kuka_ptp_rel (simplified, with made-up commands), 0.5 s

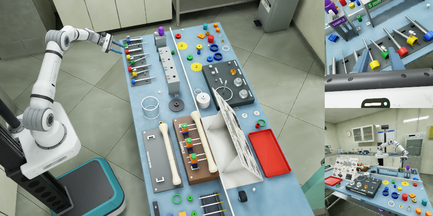R joints -49 64 69 -69 65 -42, 654 401 128, 70 -49 -52, -64 -75 -17, 41. Torso joints 614. Base. Camera 232 -961 1466, 25 51 -82, 86 -51 -5

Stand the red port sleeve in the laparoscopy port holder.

PTP_REL {A1 -1.47, A2 11.40, A3 -15.79, A4 -5.12, A5 -3.61, A6 -15.87}
